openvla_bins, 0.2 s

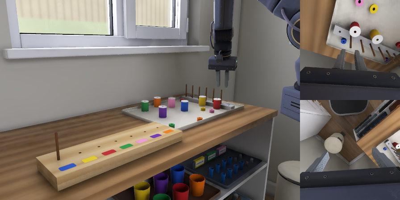R 602 -223 928, 0 97 23, -100 2 -8, 110. L 319 -71 1068, 13 89 44, -87 -11 47, 22. Base. Camera 289, 0 -97 -23

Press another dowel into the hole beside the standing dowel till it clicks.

128 128 128 128 128 128 255 127 148 133 128 128 128 52 128 128 128
